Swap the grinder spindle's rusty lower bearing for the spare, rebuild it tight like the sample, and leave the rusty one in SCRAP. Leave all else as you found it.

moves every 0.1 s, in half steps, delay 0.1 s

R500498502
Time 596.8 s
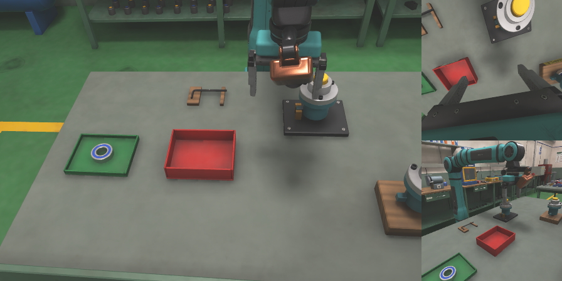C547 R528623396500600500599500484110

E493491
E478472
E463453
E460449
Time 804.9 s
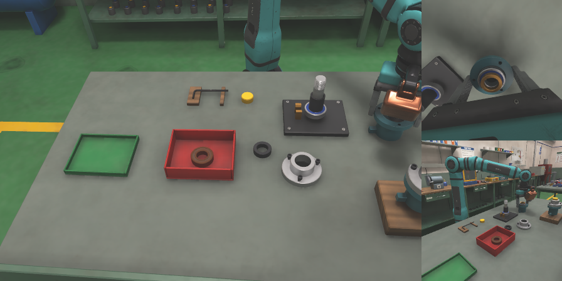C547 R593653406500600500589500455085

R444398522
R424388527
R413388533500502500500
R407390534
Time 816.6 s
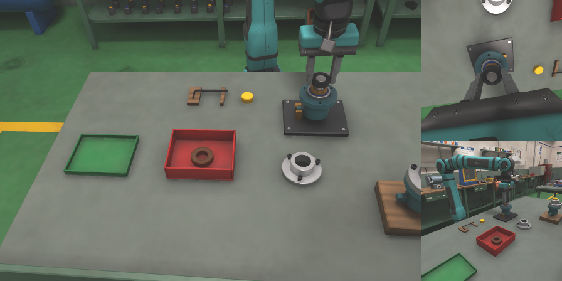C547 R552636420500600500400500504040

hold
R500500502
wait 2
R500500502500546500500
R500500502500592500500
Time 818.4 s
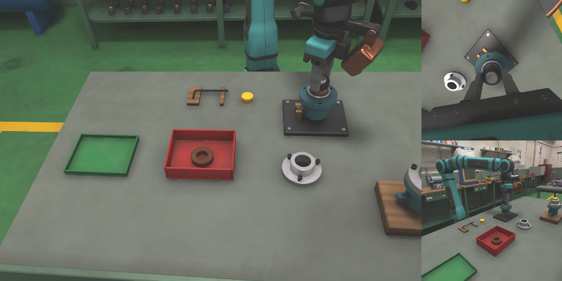C547 R552637420500600500576500565040

R502500501501642498500
R501500503501644498500
R502500502500644500500
R500500502500642500500
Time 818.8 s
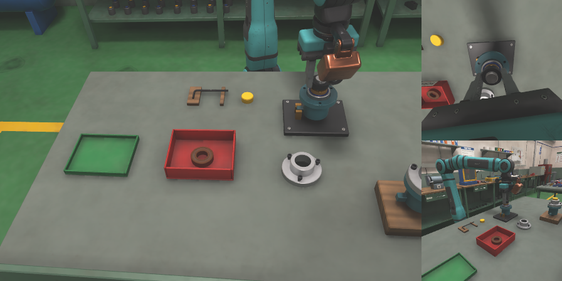C547 R552637420500600500599500487040

R500500502500642500500
R501500502500642500500
R501500502500644500500
R502500501500644500500
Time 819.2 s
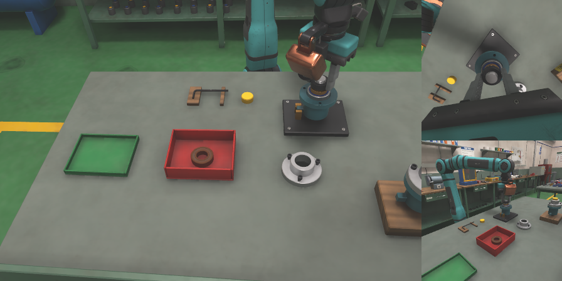C547 R552637420500600500565500424040

R500500500500642500500
R499500502500642500500
R500500502500642500500
R500500502500644500500
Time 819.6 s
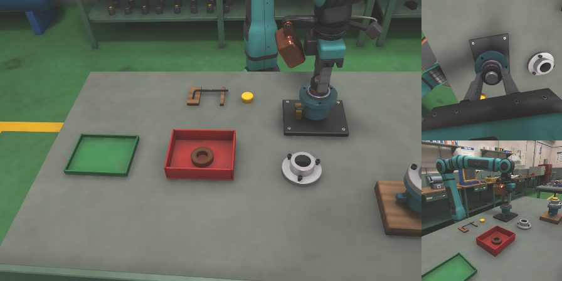C547 R552637420500600500478500403040

R501500502500644500500
R501500502500636500510
R501500501500596500509
hold
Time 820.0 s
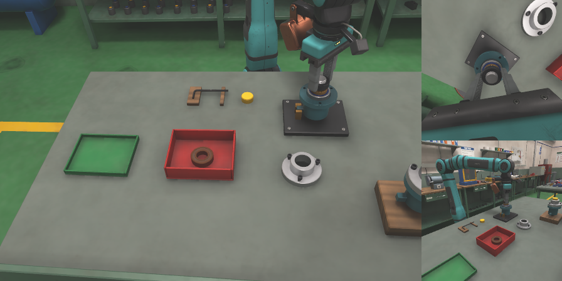C547 R552637420500600500418500442049

R499498502500518500500
R499498502500496500500
R499498502500454500500
R499498502500408500500
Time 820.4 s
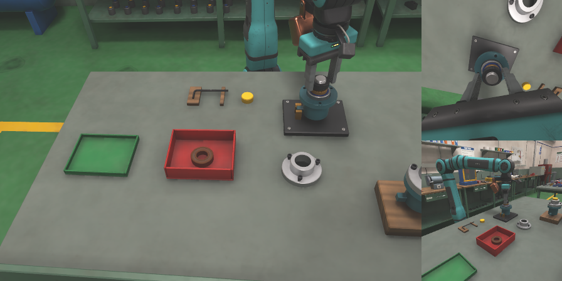C547 R552638420500600500408500461049

R499498502500376500500
R500498503500362500500
R500498503500358500500
R499498503497356499500
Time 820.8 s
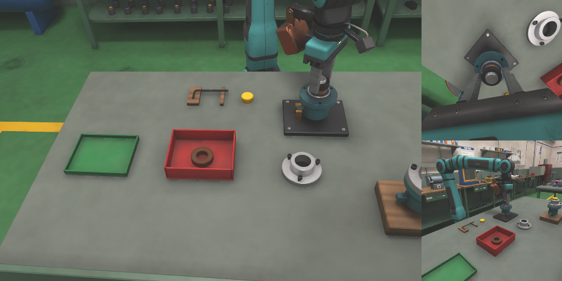C547 R552638420500600501447501415049

R499498503497356499500
R500498502498356500500
R500498502500358500500
R499498502500358500500
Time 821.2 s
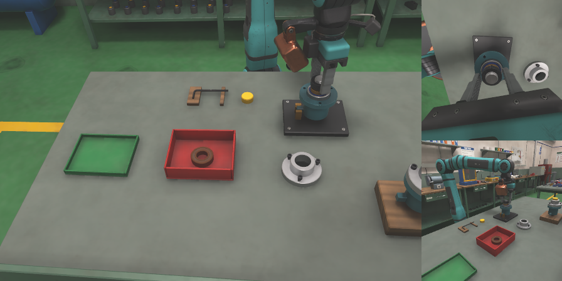C547 R552638420500600500528500404049

R499498502500358500500
R500496503500356500500
R500498503500356500500
R501498502500356500500
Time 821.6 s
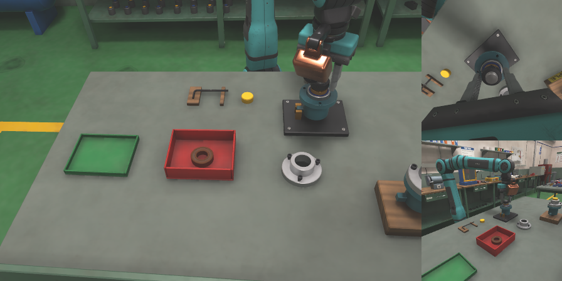C547 R552638420500600501594500466049

R500498502500358498500
R500498502500358498500
R500498502498358500500
R499498502498356499500
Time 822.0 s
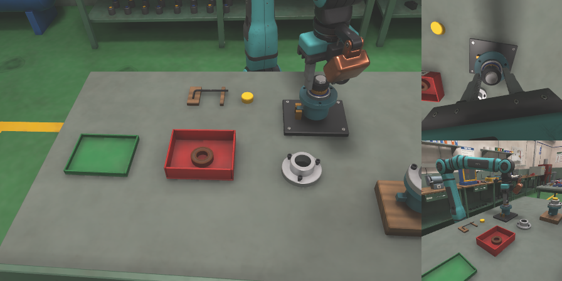C547 R552638420500600500593500537049

R499498502500356500500
R499498501500358500500
R498498501500358500500
R499498503500358500500
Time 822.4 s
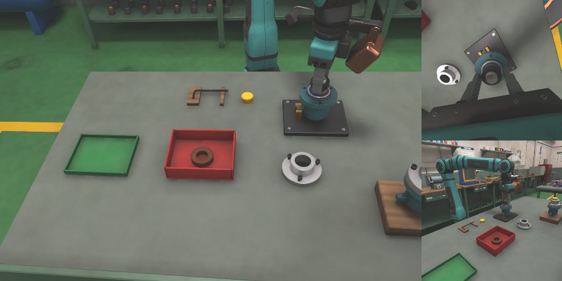C547 R552638420500600500524500597049

R500498502500356500500
R500498502500356500500
R499498502500356500500
R499498502500358500500
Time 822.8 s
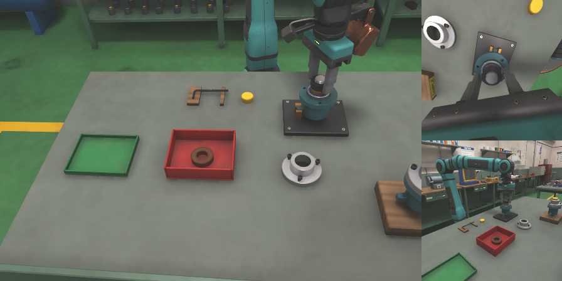C547 R552638420500600500444500583049

R500498503502358501500
R501498502501366502481
R501498502500404500500
R501498502500448500500
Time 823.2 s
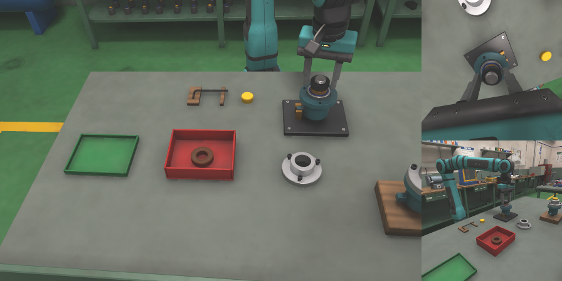C547 R552638420500600500401500517040

hold
hold
hold
hold
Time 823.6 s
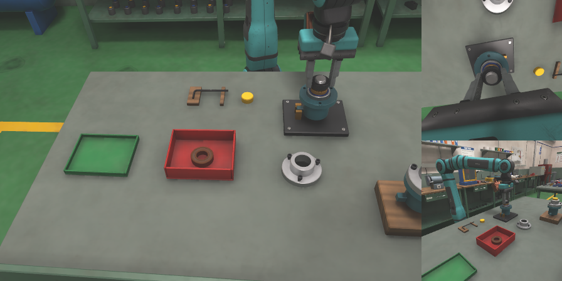C547 R552638420500600500400500503040

R500498502500546500500
R500498502500592500500
R500498502500628500500
R500498502500640500500
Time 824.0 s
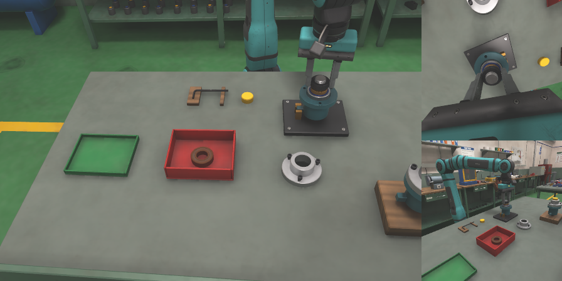C547 R552638420500600500409500542040

R501498502500642500500
R501498502500644500500
R500498503500644500500
R501498503500644500500
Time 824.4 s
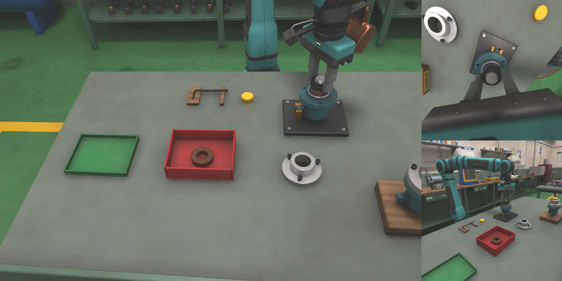C547 R552638420500600500461500592040

R499498502500642500500
R500498502500642500500
R500498502500642500500
R501498502500644500500
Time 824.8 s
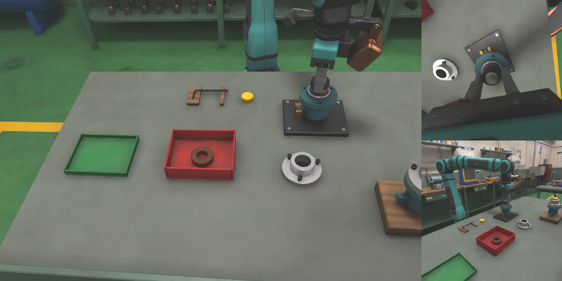C547 R552638420500600500542500591040

R501498502500644500500
R501498501500644500500
R500498503500644500500
R501498503500644500500
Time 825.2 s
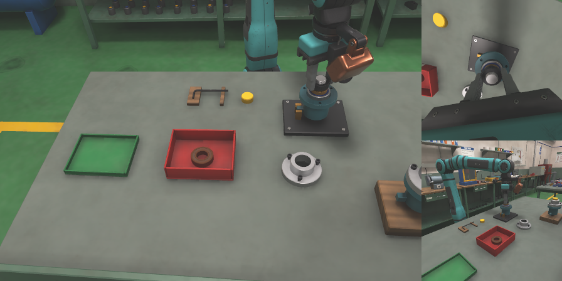C547 R552638420500600500598500519040

R502498502500642500500
R500498502500642500500
R500498502500642500500
R501498502500644500500
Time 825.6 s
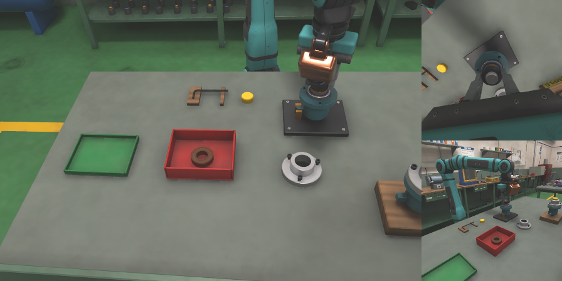C547 R552638420500600500580500440040

R501498502500644500500
R502498501500644500500
R501498503500644500500
R499498502500642500500
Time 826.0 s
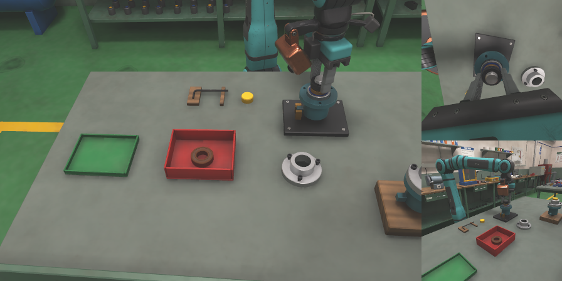C547 R552638420500600500519500402040

R500498502500642500500
R500498502500642500500
R501498502500644500500
R501498502500636500510
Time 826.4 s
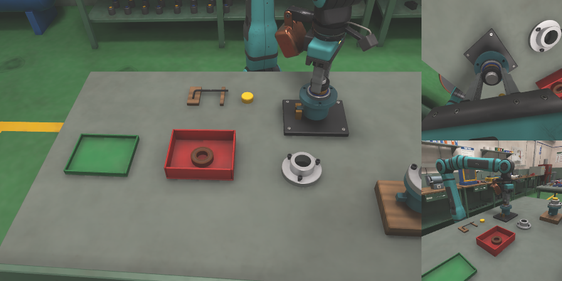C547 R552638420500600500440500420040

R501498501500598500509
hold
R499498502
R499498502500496500500
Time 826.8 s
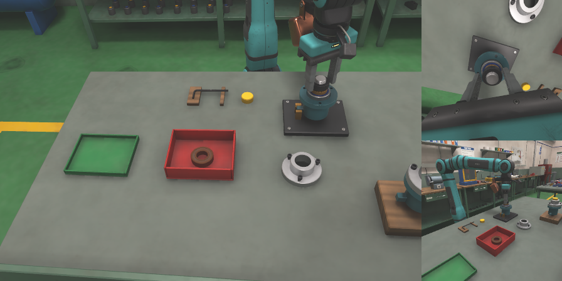C547 R552638420500600500408500461049

R499498502500454500500
R499498502500408500500
R499498502500376500500
R500498503500362500500
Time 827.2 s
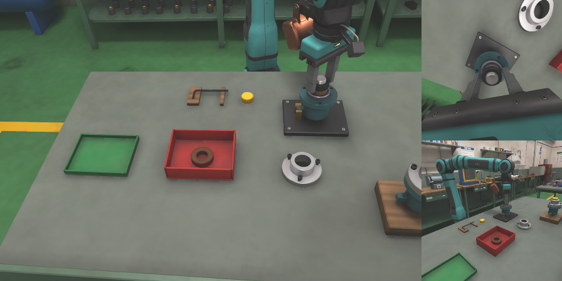C547 R552638420500600500424500435049

R500498503500358500500
R499498503500356500500
R499498503499356498500
R500498502500358498500
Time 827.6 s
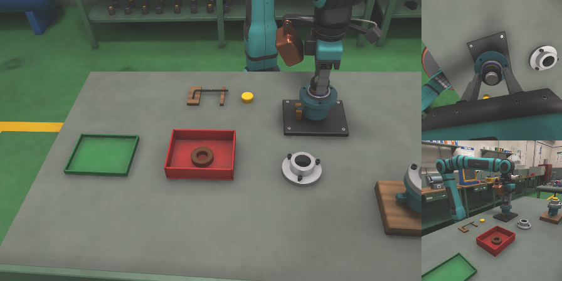C547 R552638420500600500507500400049

R500498502498358500500
R499498502498358499500
R501498503500356500500
R500498503500356500500
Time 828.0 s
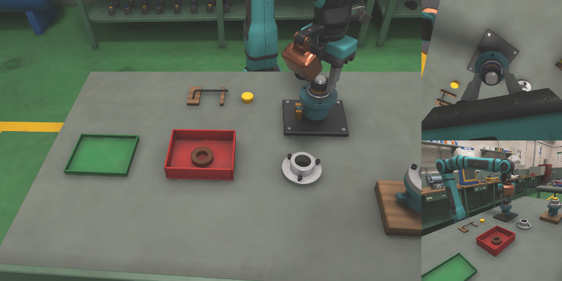C547 R552638420500600500572500430049

R501498502500356500500
R499498503500358500500
R499498502500358500500
R498498502500358500500
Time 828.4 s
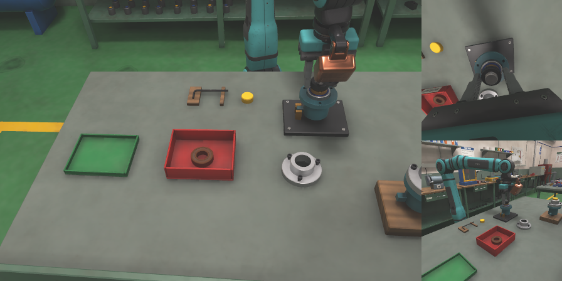C547 R552638420500600500600500507049

R500498502500356498500
R499498502499356497500
R499498502498356499500
R499498501500358500500
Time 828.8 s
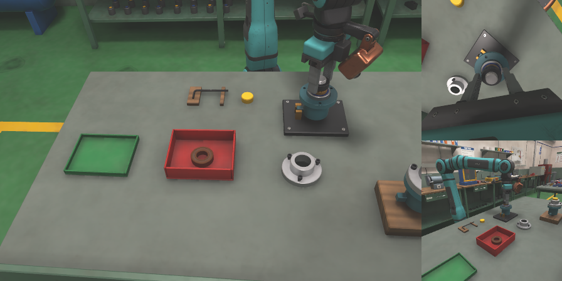C547 R552638420500600500553500585049

R501498502500358500500
R501498502500358500500
R500498502500356500500
R500498502500356500500
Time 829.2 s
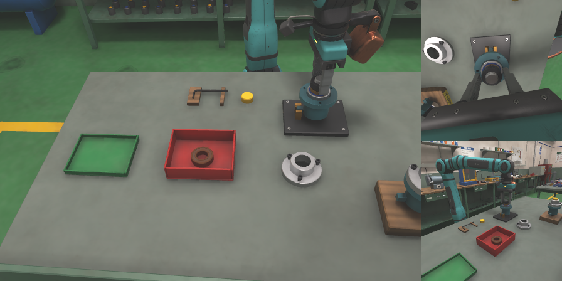C547 R552638420500600500483500599049

R499498502500356500500
R500498500500358500500
R499498502500358500500
R500498503500366500481
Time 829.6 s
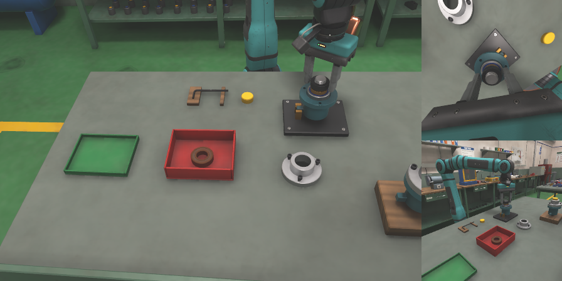C547 R552638420500600500415500553049

R501498502501404502500
R501498502501448502500
hold
hold
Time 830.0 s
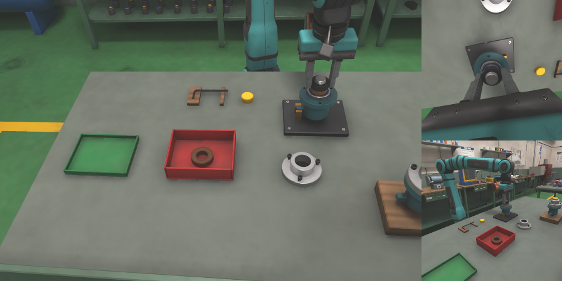C547 R552638420500600500400500503040

hold
hold
R500498502500546500500
R500498502500594500500
R500498502500628500500
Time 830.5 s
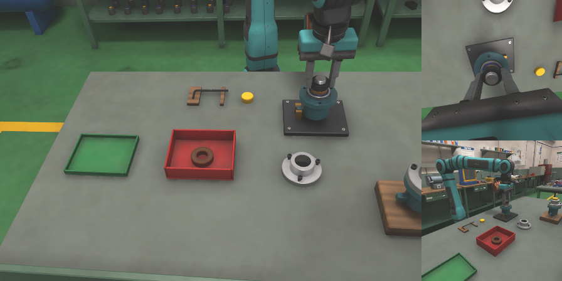C547 R552638420500600500400500508040

R500498502500640500500
R501498502500642500500
R500498503500644500500
R500498503500642500500
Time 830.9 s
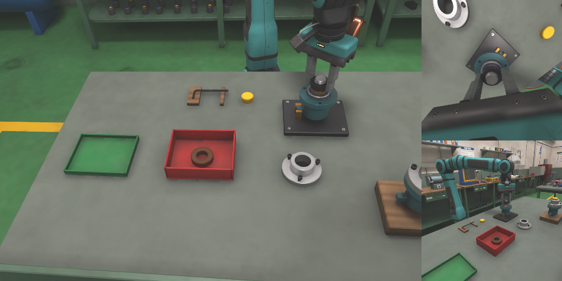C547 R552638420500600500443500582040

R501498503500642500500
R501498502500642500500
R500498502500644500500
R500498502500644500500
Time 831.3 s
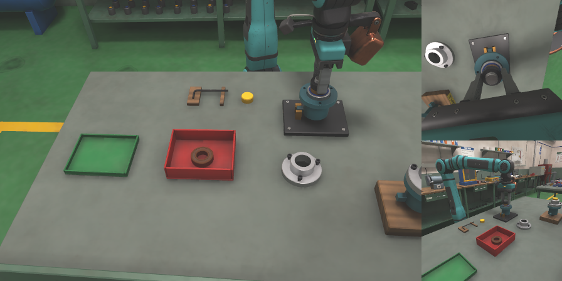C547 R552638420500600500512500599040

R501498502500644500500
R501498502500644500500
R501498501500644500500
R502498501500642500500
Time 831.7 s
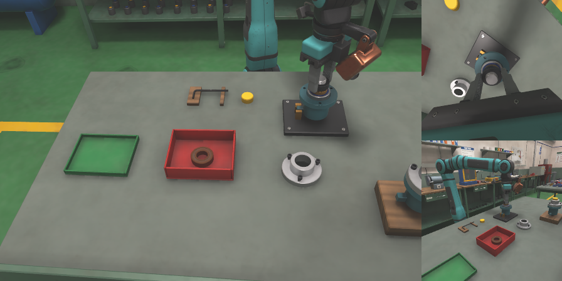C547 R552638420500600500587500548040

R501498503500642500500
R502498502500642498500
R500498502500644498500
R500498502500644500500
